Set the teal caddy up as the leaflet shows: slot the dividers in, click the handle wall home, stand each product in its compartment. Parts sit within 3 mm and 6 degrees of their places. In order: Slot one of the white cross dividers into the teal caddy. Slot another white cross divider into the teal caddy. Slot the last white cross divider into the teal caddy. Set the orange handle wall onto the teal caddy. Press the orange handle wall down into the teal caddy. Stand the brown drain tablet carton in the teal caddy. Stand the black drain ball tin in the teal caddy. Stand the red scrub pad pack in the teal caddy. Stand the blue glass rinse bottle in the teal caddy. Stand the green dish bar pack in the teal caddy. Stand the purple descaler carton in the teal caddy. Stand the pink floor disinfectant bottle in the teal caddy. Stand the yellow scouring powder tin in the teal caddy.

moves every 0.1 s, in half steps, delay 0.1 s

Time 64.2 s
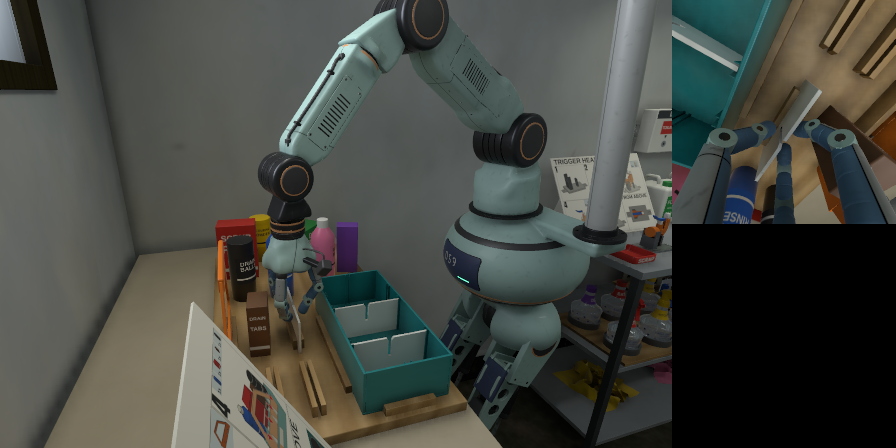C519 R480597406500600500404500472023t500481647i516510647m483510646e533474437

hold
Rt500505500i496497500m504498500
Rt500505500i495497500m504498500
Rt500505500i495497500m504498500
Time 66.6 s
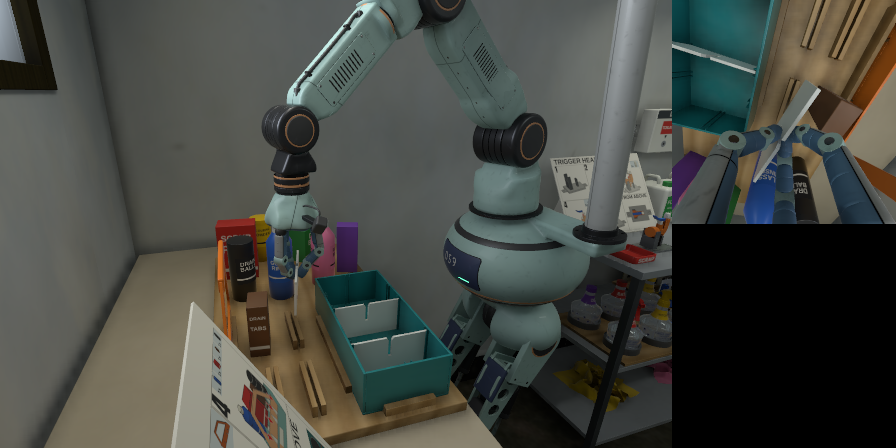C519 R482577408498600500400498496000t500490646i506504645m495504646e541462442

R526476512498536499500
R528484512499534502500
R531490509500534500500
R533494507500536500500
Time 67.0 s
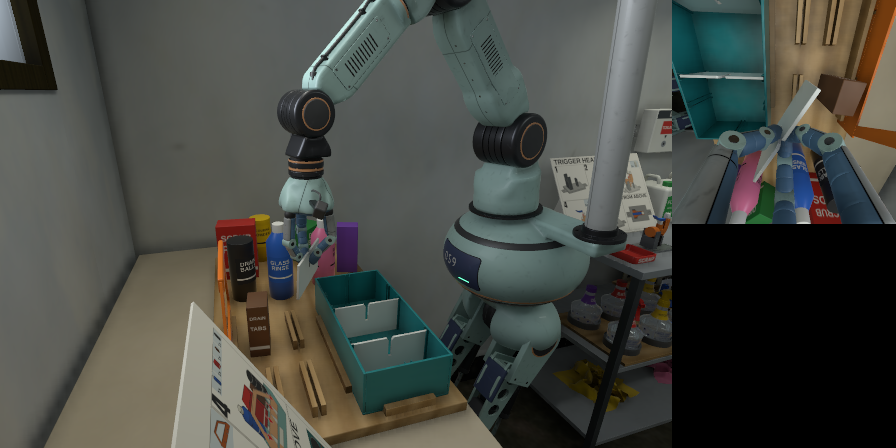C519 R488572410497600499403498523000t500490646i506504645m495504646e547456445

R535498508500536500500
R539500509498534501500
R541504510498534501500
R541506510500536500500
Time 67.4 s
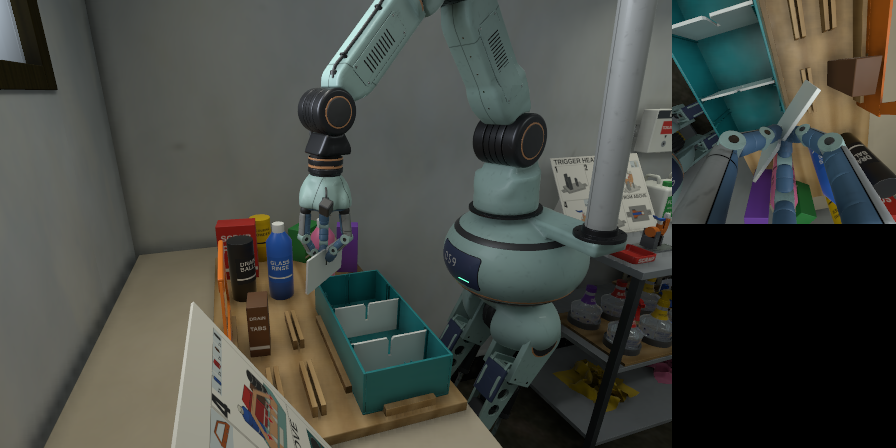C519 R496572412497600499413498548000t500490646i506504645m495504646e552452447

R537506509500536500500
R535508508498536501500
R531508507498534501500
R529506506498534499500
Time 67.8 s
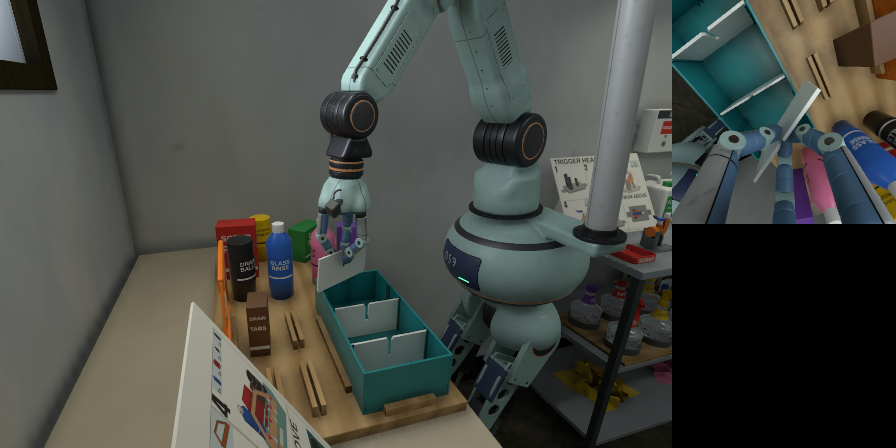C519 R504574414495600499429498571000t500490646i506504645m495504646e556449449

R525506507498536499500
R521504506498536499500
R517504505498534501500
R512504503498534501500
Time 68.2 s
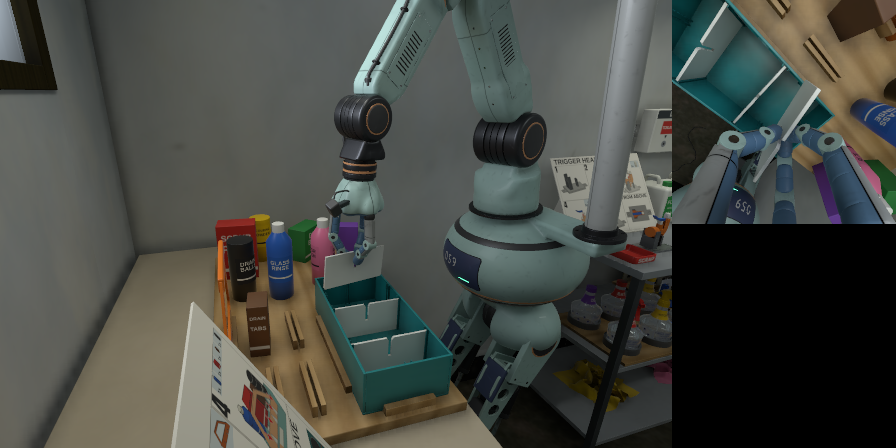C519 R509575415495600498450499587000t500490646i506504645m495504646e559447450

R508502502498530499500
R504500501500522500500
R502500501500514500500
R500500500500508500500
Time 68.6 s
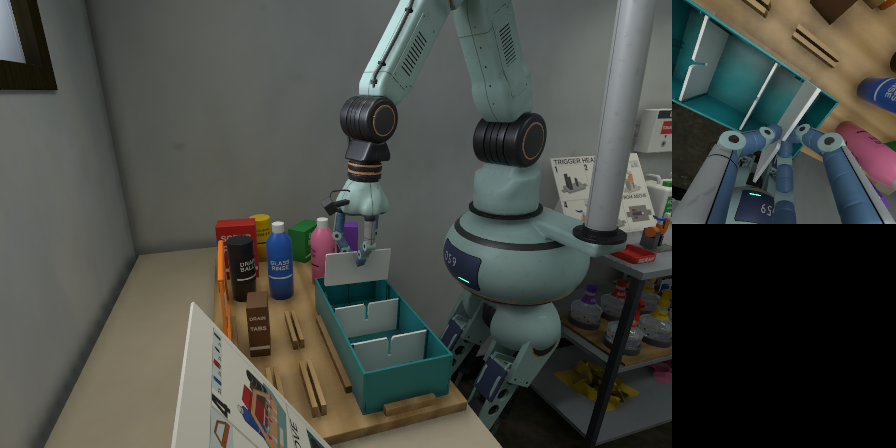C519 R511575416494600498469500595000t500490646i506504645m495504646e560447450

hold
hold
hold
hold
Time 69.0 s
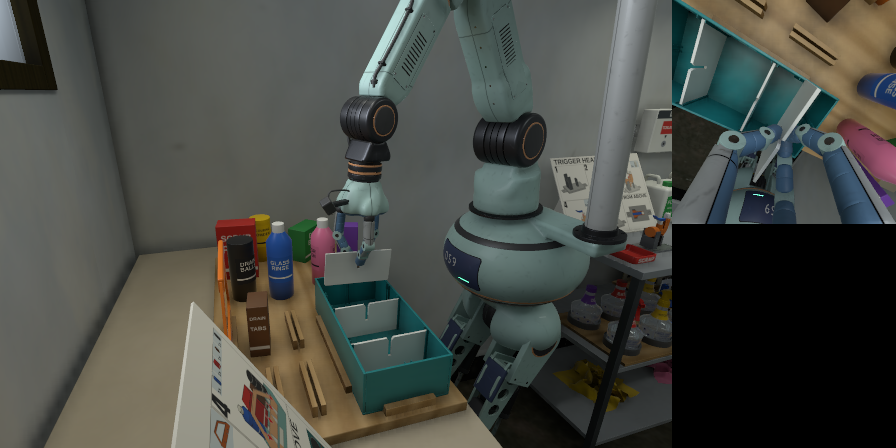C519 R511575416494600499471500596000t500490646i506504645m495504646e560447450

hold
hold
hold
R500508500
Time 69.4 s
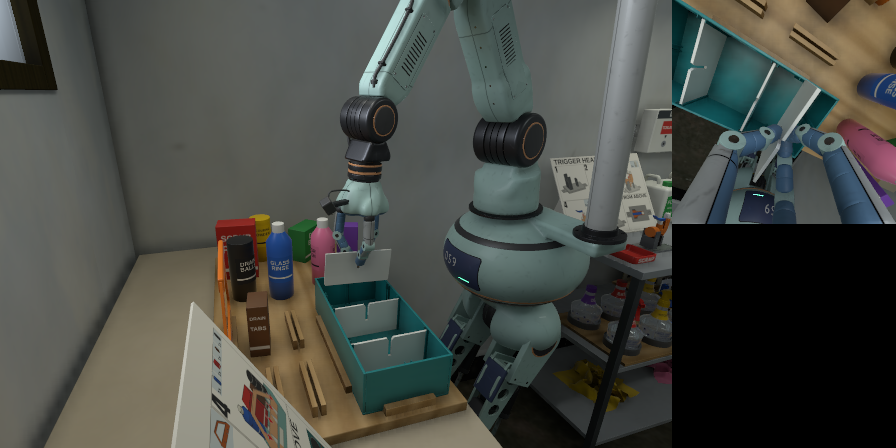C519 R511575416494600499471500596000t500490646i506504645m495504646e560447450

R500516500
R502518501
R506516502
R506518502
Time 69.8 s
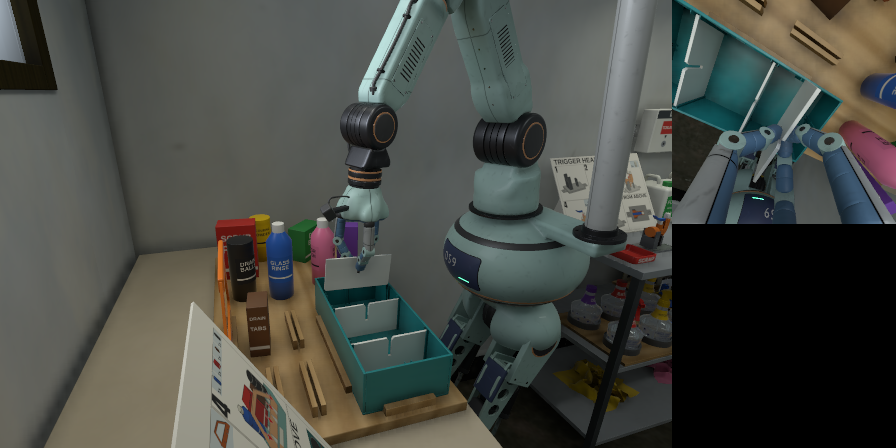C519 R511578416494600499471500596000t500490646i506504645m495504646e558448449

R506518502
R500522500499500498500
R496526501497500495500
R495532503496500493500
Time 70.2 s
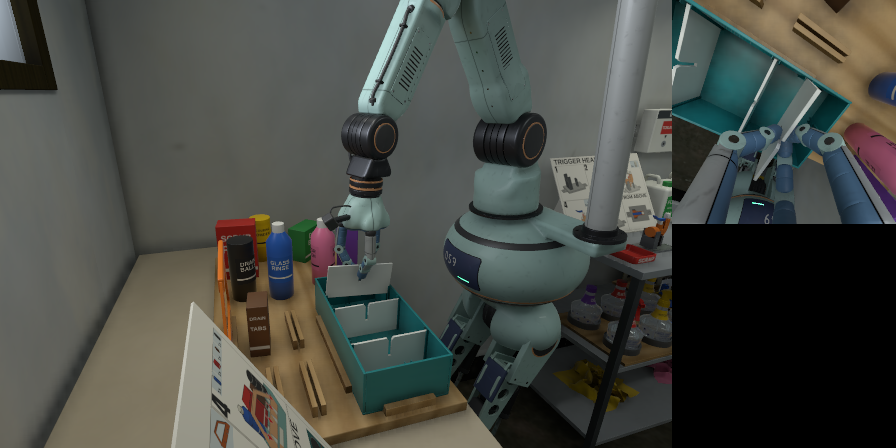C519 R512583416495600498471501596000t500490646i506504645m495504646e556450447

R495538503496500493500
R498544501497500495500
R500548500
R500540500
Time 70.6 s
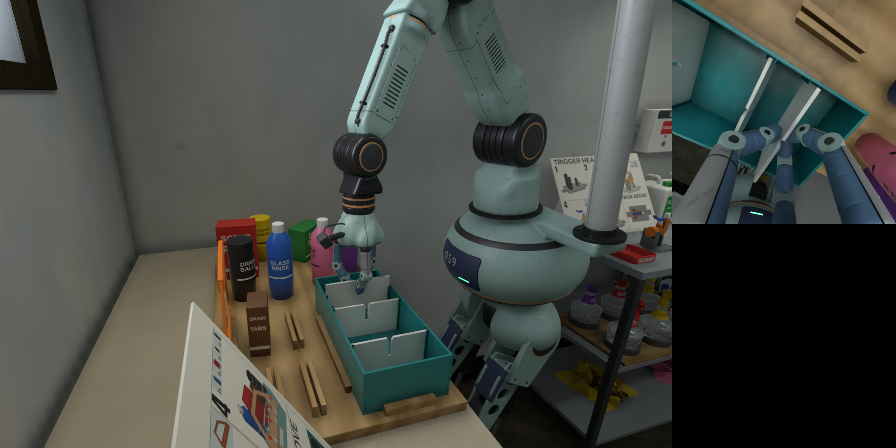C519 R511592416500600496471504596000t500490646i506504645m495504646e549455445

R500526500
R500514500
hold
hold
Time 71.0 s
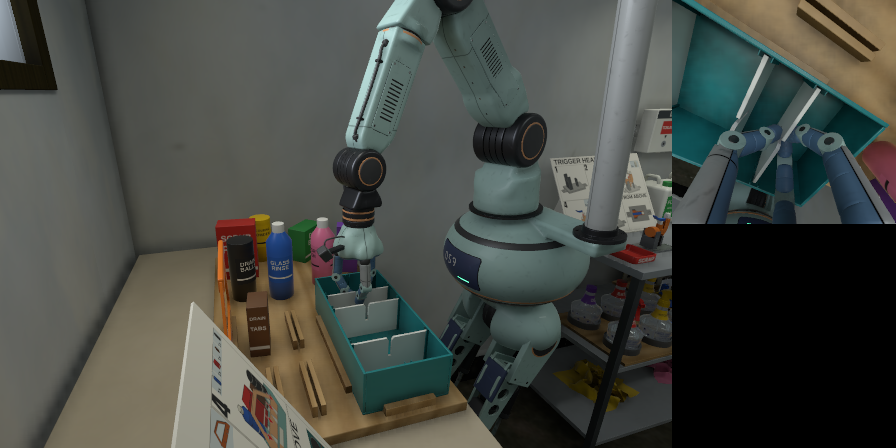C519 R511597416500600496471504596000t500490646i506504645m495504646e545458443

R500506500
R500510500
R500512500
hold
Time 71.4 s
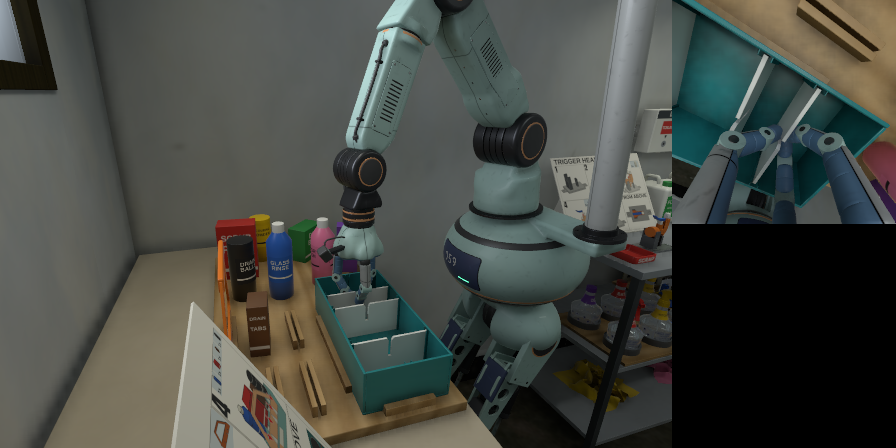C519 R511597416500600495471504596000t500490645i506504645m495504646e545459443

hold
R500506500t500510495i488493492m513492491
R500502500t500503499i496497498m505497498
R500502500t500499500i501500500m499500500
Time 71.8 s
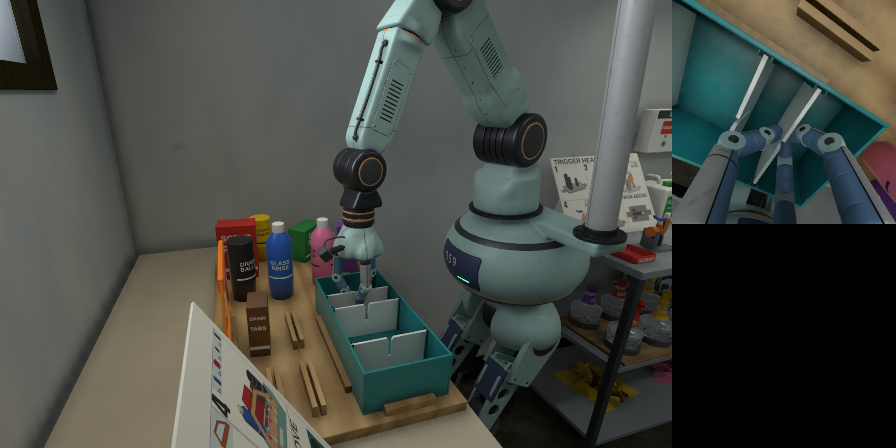C519 R511597416500600495471504596000t500490645i506504645m495504646e545459443

Rt500497500i503501500m497501500
Rt500495500i504502500m496502500
R500498500t500489500i509505501m489506500
R500472500i509505501m488506500
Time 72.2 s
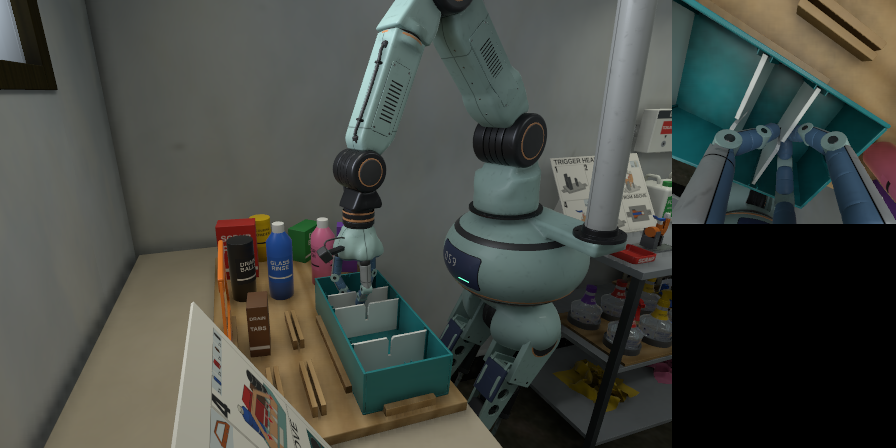C519 R511597416500600496471504596008t500485646i509506645m492506646e545459443

R500446500500496500500t500495500m491504500
R496434499496486499500t500500501i504502501
R488436497494476498500m499500501
R480446496492468500500
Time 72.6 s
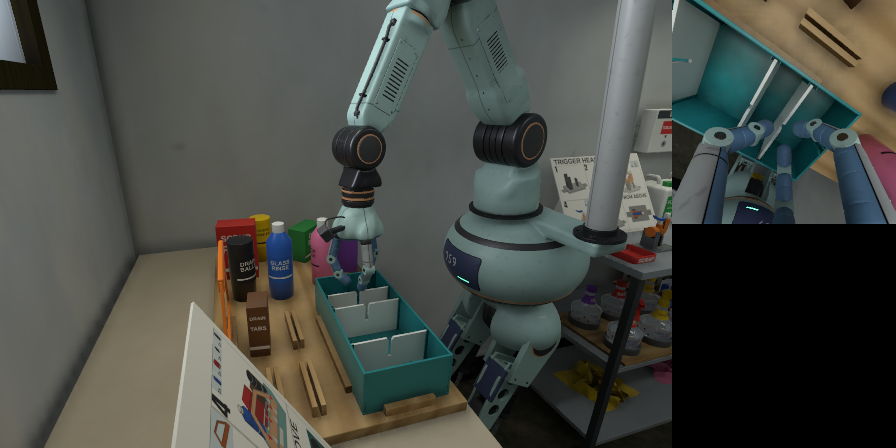C519 R510585416500600494464506593026t500478646i517511646m482511646e551453446

R478460496492464500500
R477464493494464500500i501500500
R477466491496464501500
R476466489493464502500
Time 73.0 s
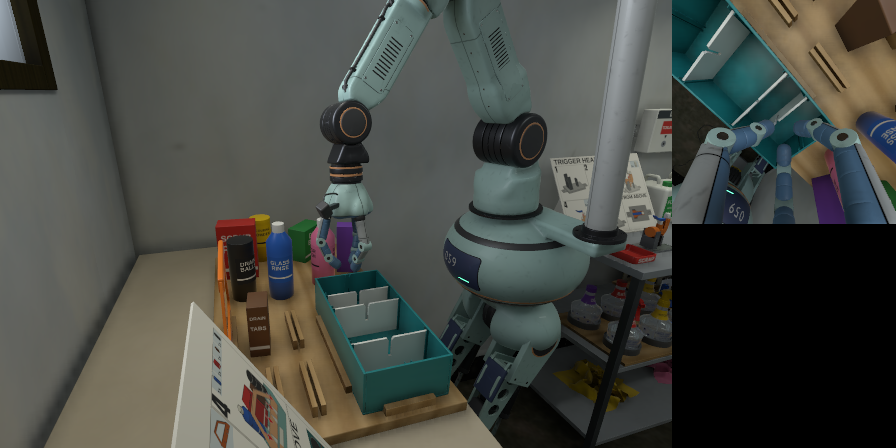C519 R506576415503599489441510580026t500479647i518511647m482511647e554450451

R474466488493464504500
R471466485493464504500
R470466483495464503500
R466466480495464503500
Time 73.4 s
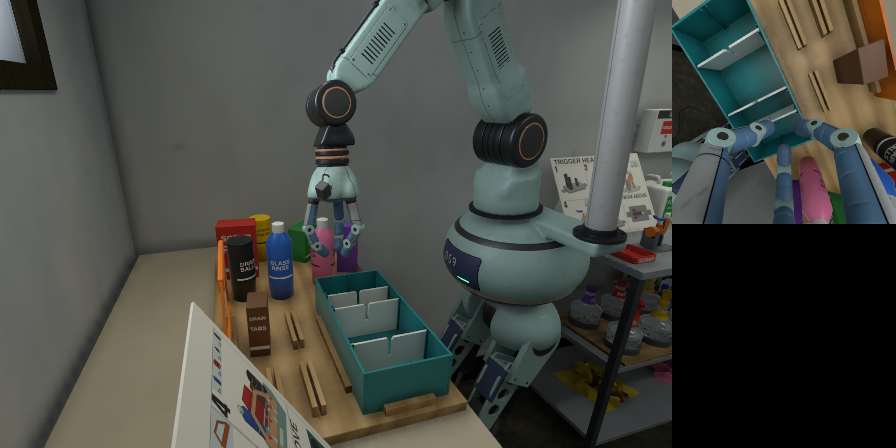C519 R500568412504599485421512560027t500479647i519511647m482511647e554449452

R464466475493464504500
R460466472493466504500
R456466471494466507500
R451468467494464507500
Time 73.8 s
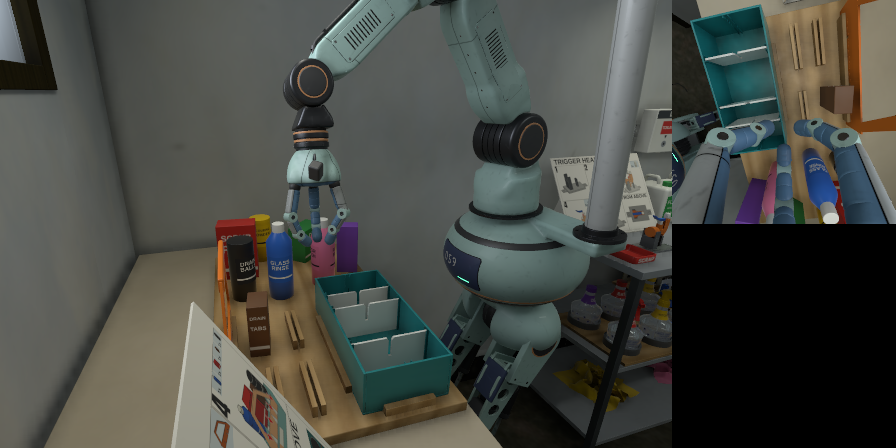C519 R491560406505598481407512535027t500479647i519511647m482511647e552451451

R445468461494464507500
R436470455492464506500
R431472449492464506500
R426476445492464506500
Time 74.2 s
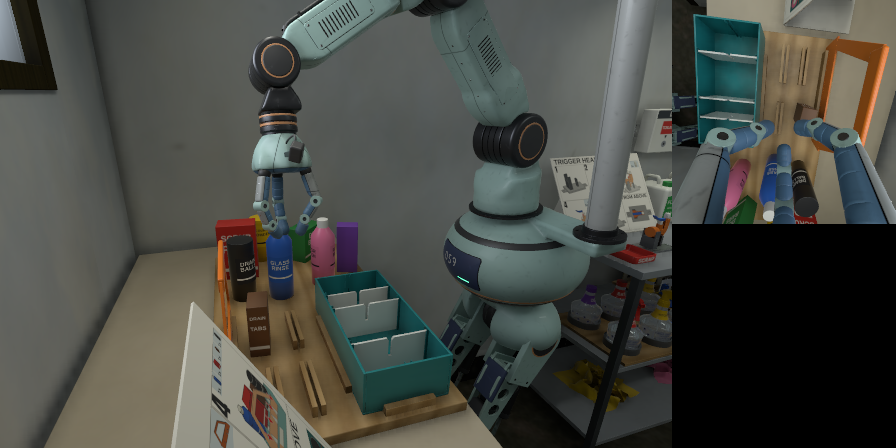C519 R479553397507597478401508508027t500479647i519511647m482511647e546456448

R423482442491466508500
R421488442493466509500
R428492446493470509500
R450496463494478507500
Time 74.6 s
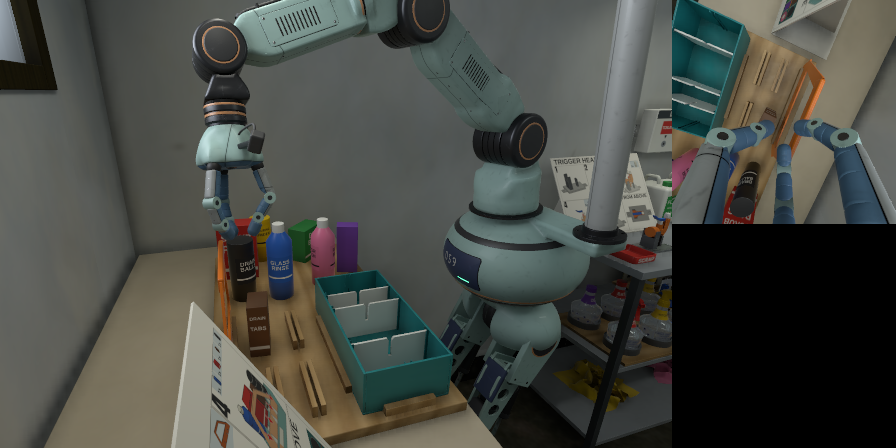C519 R462549384508597476402503481027t500479647i519511647m482511647e534470441

R474498480494484505500
R491500493
hold
hold
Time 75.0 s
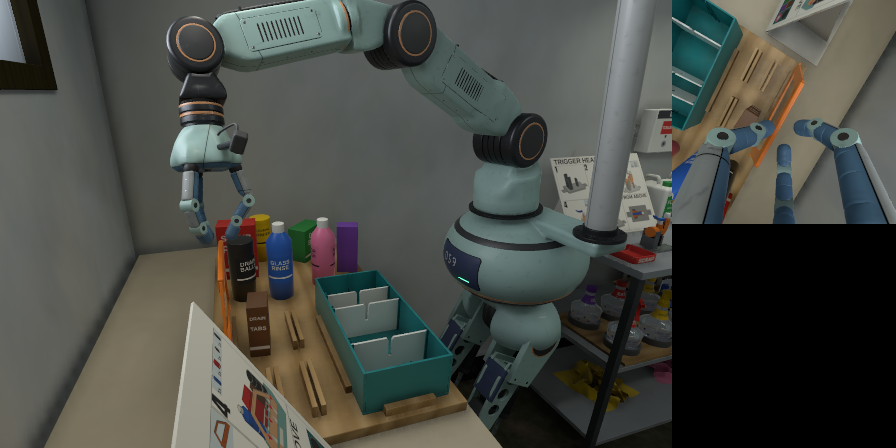C519 R457549380508596474404500471027t500479647i519511647m482511647e528480437

hold
hold
R500516500
R502532501
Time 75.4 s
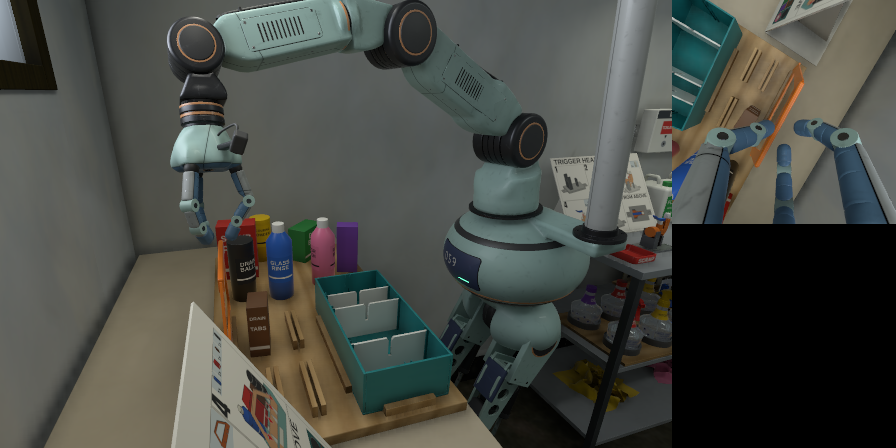C519 R457549380508596473404500472027t500479647i519511647m482511647e528480437

R502540501
R500540500
R500534500
R500524500
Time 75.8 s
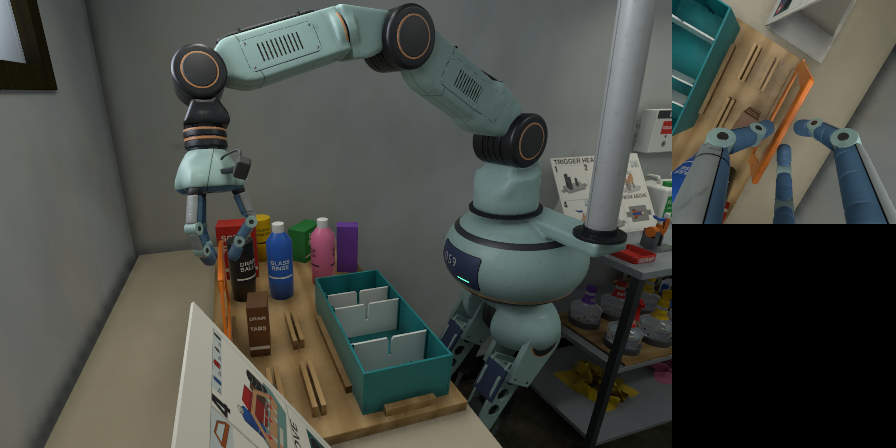C519 R457558380508596474404500472027t500479647i519511647m482511647e527481437

R500512500
R500504500
hold
hold
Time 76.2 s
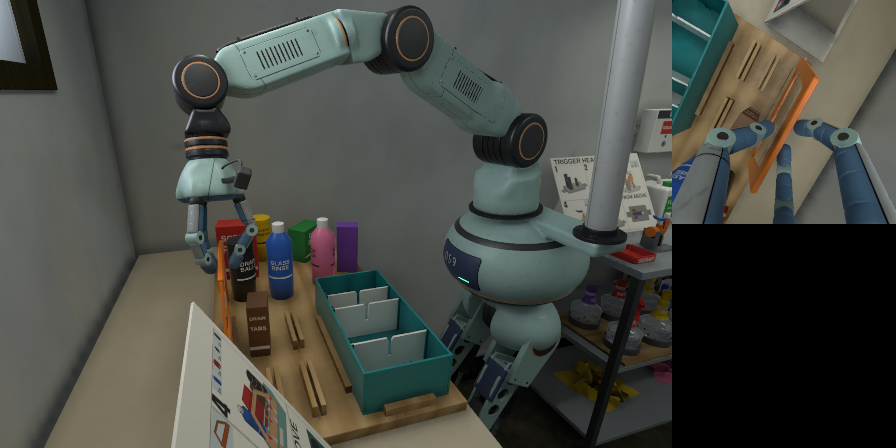C519 R457560380508596473404500472027t500479647i519511647m482511647e527482437

Rt500505500i496498500m505497500
hold
Rt500506500i496498500m505497500
Rt500505500i496497500m505497500
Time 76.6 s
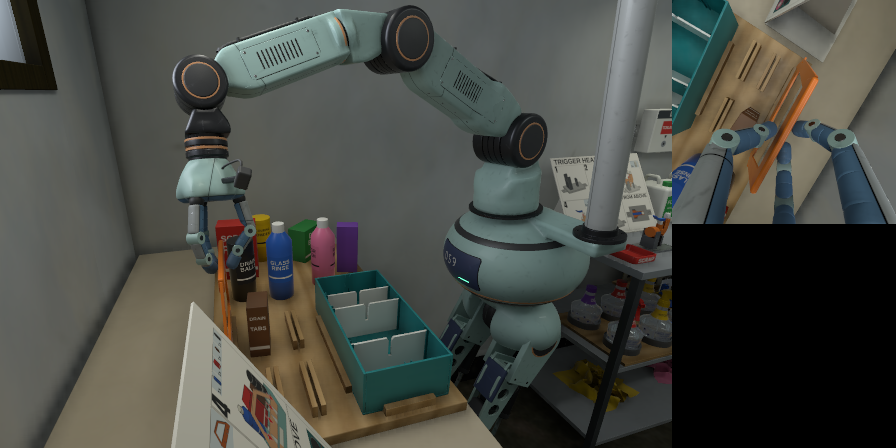C519 R457560380508596473404500472019t500483647i516509647m485508647e527482437

Rt500505500i496497500m505497500
Rt500501500i496497500m506497500
Ri499500500m506496499
Rm507495498
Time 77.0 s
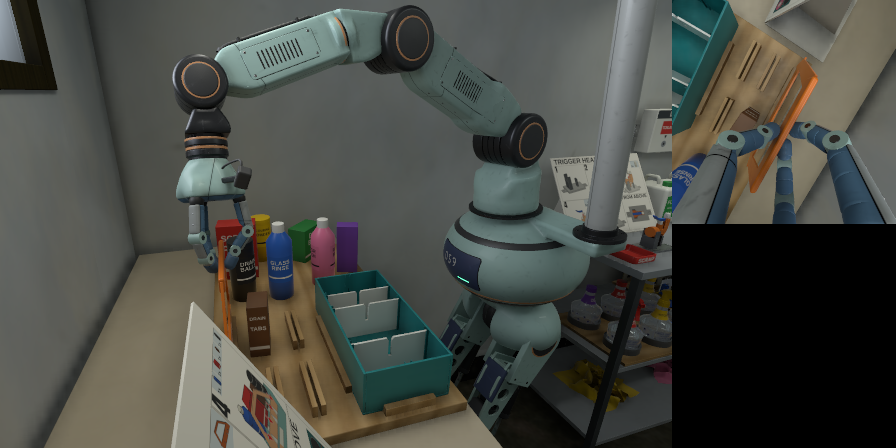C519 R457560380508596473404500472012t500485648i512507647m490507648e527482437

Rt500507497i493496496m508494495
Rt500519490i478487486m522486484
Rt500529481i468481473m532480469
Rt500532478i469481471m533478466
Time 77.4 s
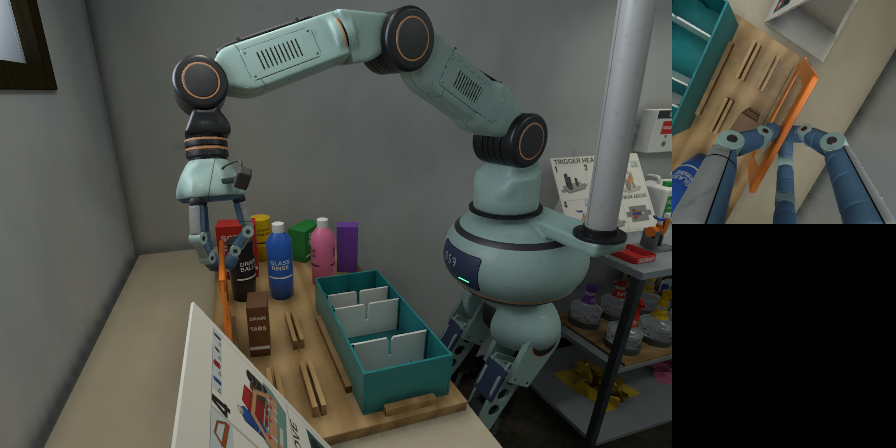C519 R457561380508596474404500472003t500487647i507505644m495505646e527482437

R500498500i471481473
Rt500530479i470481471m531479468
R500492500
R500474500
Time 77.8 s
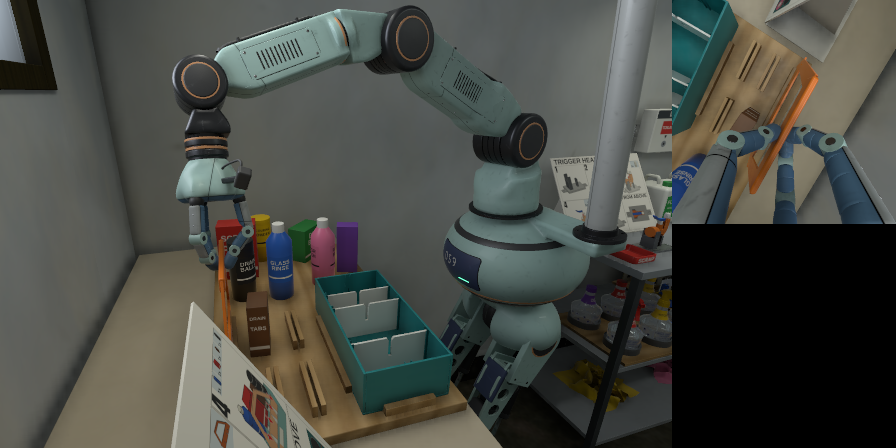C519 R457560380508596474404500472002t500488646i506505644m495505646e527482437

R500452500
R502432501
R501422502
R509410505
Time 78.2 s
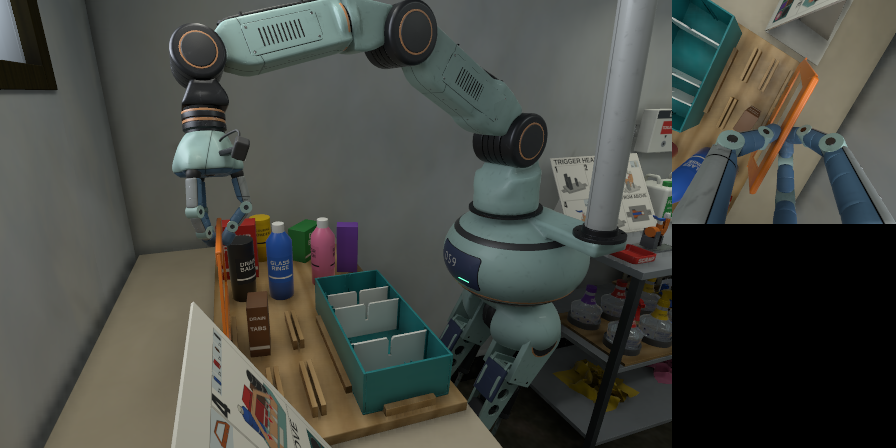C519 R457549380508596473404500472002t500488646i506505644m495505646e528479437

R518404509
R535420514
R551444519
R574470524498500499500
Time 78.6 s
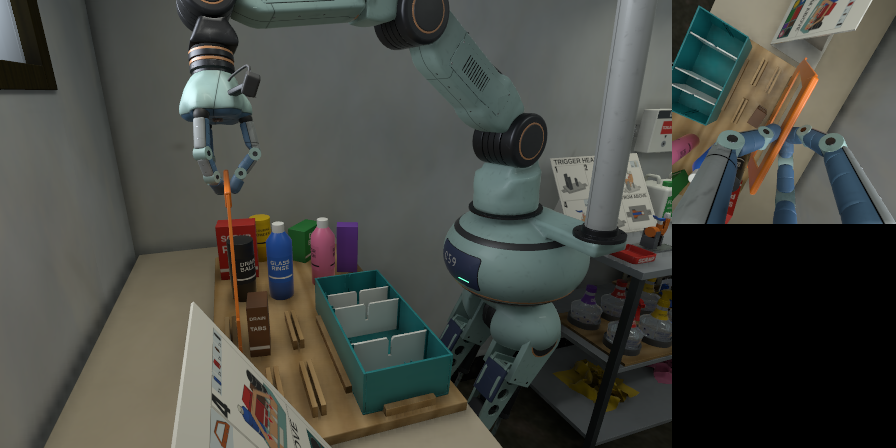C519 R463531383507596473404500472002t500488646i506505644m495505646e533471440

R594490527
R602504527499500498500
R604514528m530478468
R604522528499498498500
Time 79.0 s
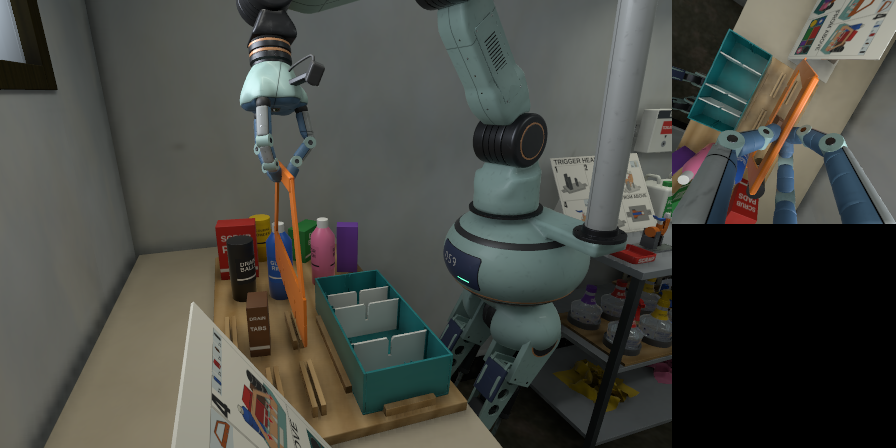C519 R484529389508596472404499472002t500488646i505505644m495505646e550453448

R602526529
R602528529
R594528527501500498500
R573524521
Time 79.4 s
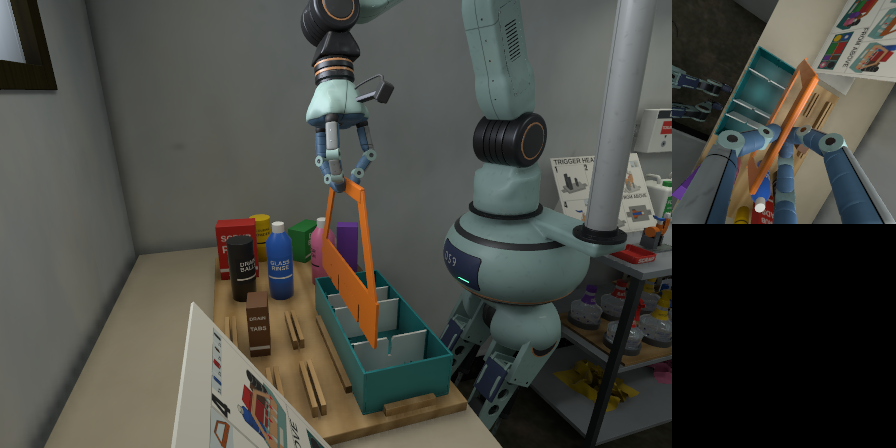C519 R506535395508595471404499471002t500488646i505505644m495505646e566443456

R551518517
R528510510
hold
hold
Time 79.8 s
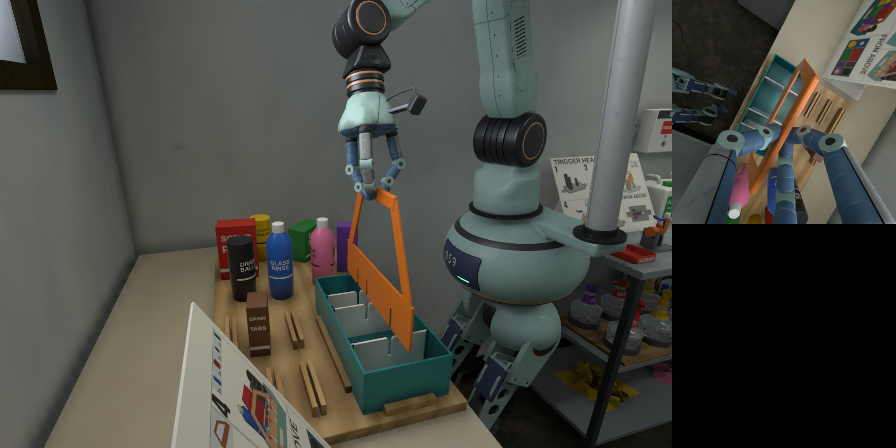C519 R516539398508595471404500471002t500488646i505505644m495505646e574439460

hold
hold
hold
Rm530477468
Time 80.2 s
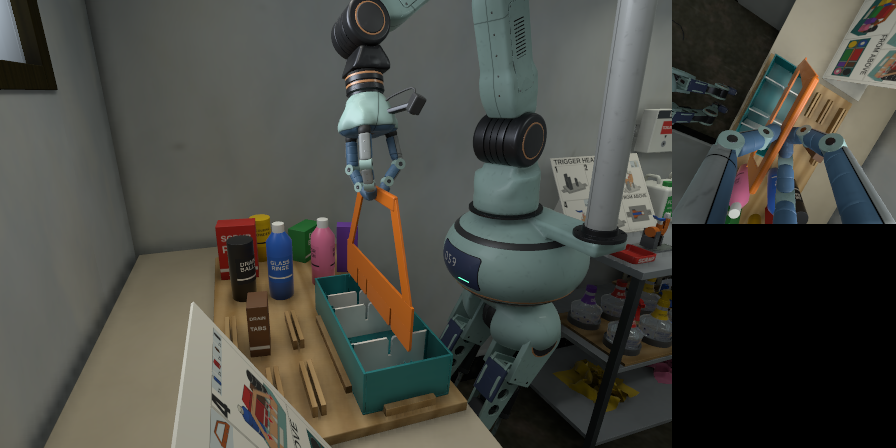C519 R516539398509595471404500471002t500488646i505505644m495505646e574439460

hold
hold
R502506501
R501512502
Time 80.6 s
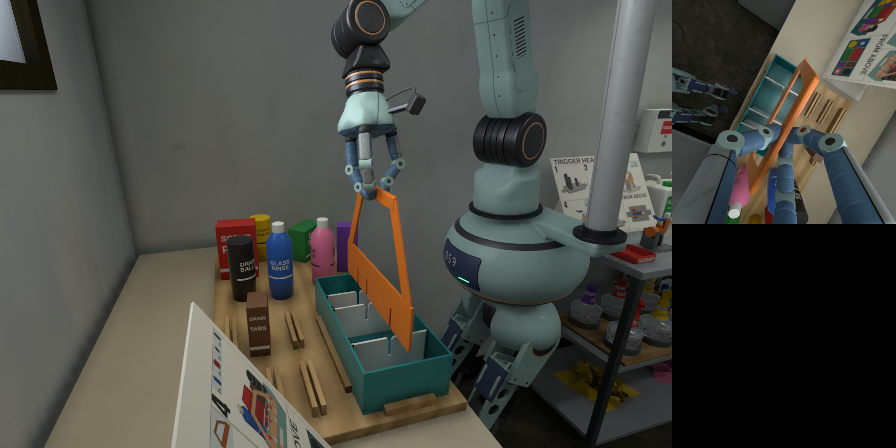C519 R516539398509595471404500471002t500488646i505505644m495505646e574439460

R500516506
R500516508
R498516506
R499516502
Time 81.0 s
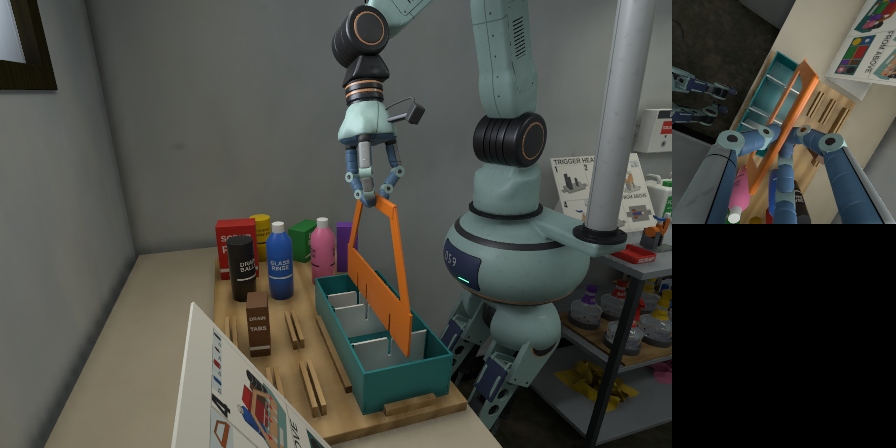C519 R516543399509595471404500471002t500488646i505505644m495505646e573440459

R501520498
R500526494502500499500
R500530492504500499500m529477469
R501534490m532479467
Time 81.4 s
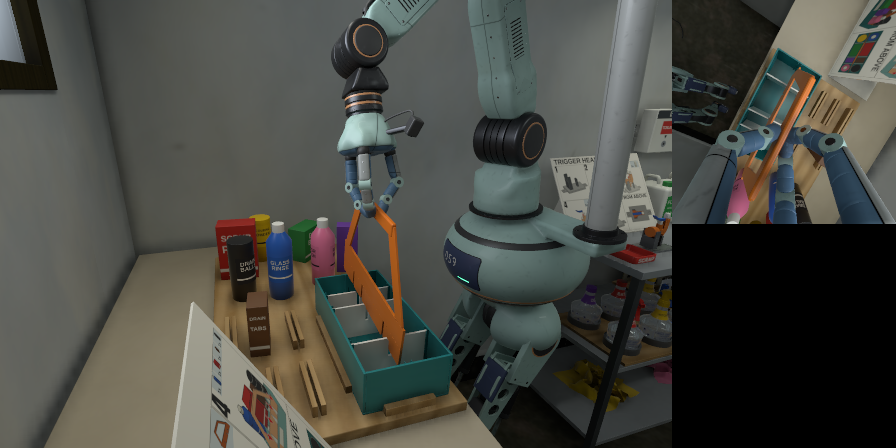C519 R516547399509596473404501471002t500488646i505505644m495505645e570441458

R501542496502500501500
R501562496
R501570496t500528481
R501564496t500527482
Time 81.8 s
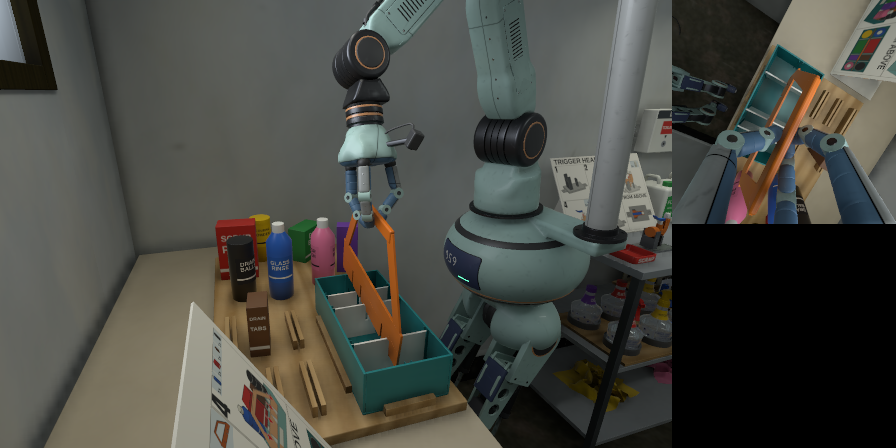C519 R516554398509596474404501471000t500493643i504505643m496501644e568442455

R499520498t500523484i473483474m532483469
hold
R501498502t500498503i502500504m501501502
hold
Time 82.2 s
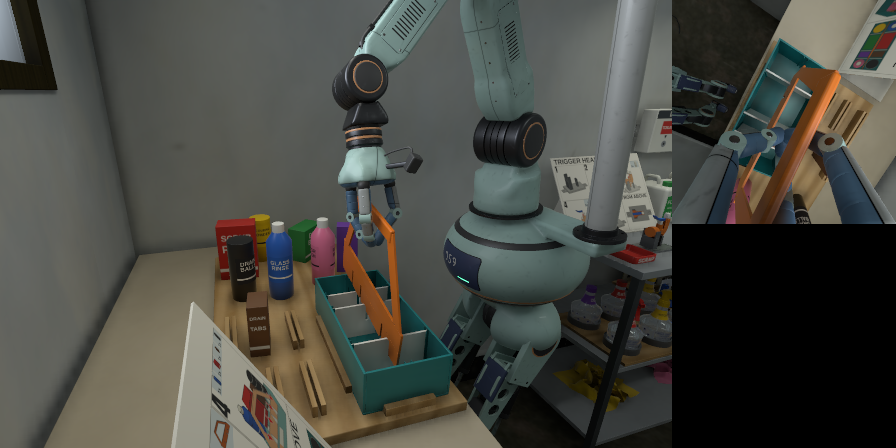C519 R516559398509596474404501471000t500493643i504504643m495501645e564444453

Rt500500502i501499503
Rt500503501i497497501
Rt500504500
Rt500505499i496498498m504498498
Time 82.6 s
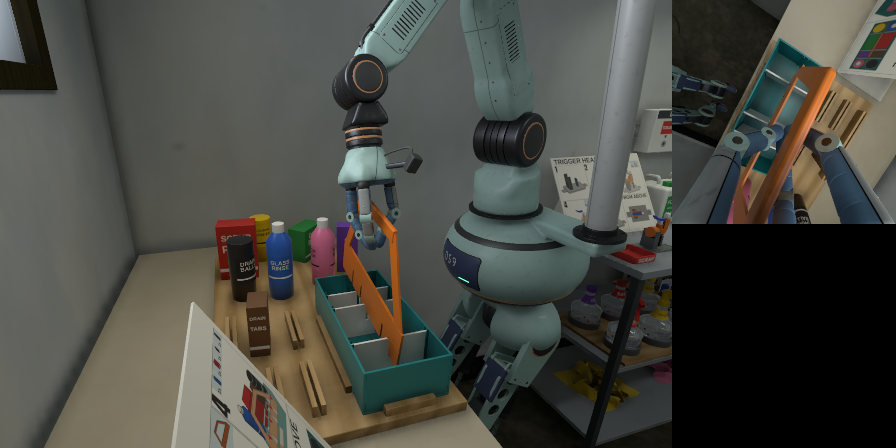C519 R516559398509596474404501471000t500491647i507504648m494503648e564444453

Rt500505497i493496495m507496496
hold
Rt500504498i493496496m507496496
hold
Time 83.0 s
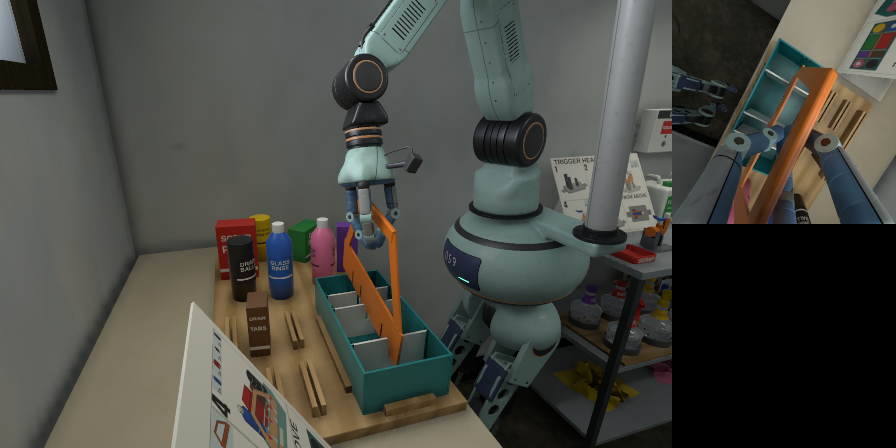C519 R516559398509596474404501471000t500492647i507504647m494503647e564444453

hold
Rt500503498i494497497m506497497
Rt500496499i501501498m499501498
Rt500489500i509506499m490506499
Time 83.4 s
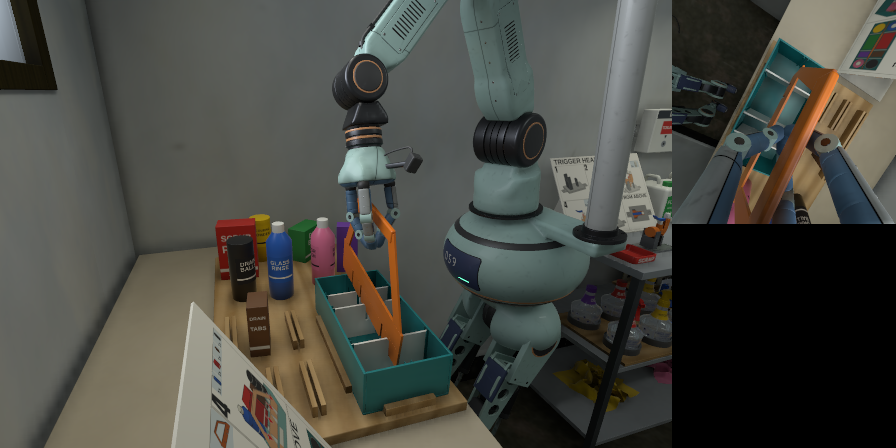C519 R516559398509596474404501471000t500492647i507504647m494503647e564444453

Rt500486500i512507499m487508499
hold
Rt500495500
hold
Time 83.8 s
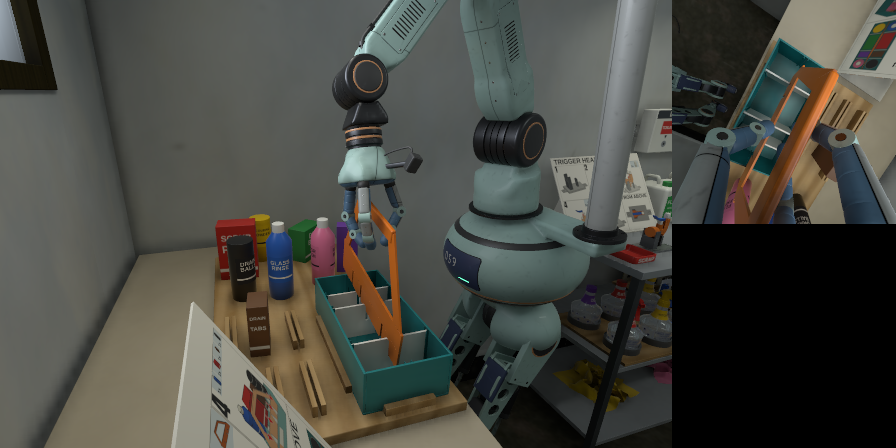C519 R516559398509596474404501471026t500478647i517510646m483510646e564444453

hold
Ri501501500
hold
hold
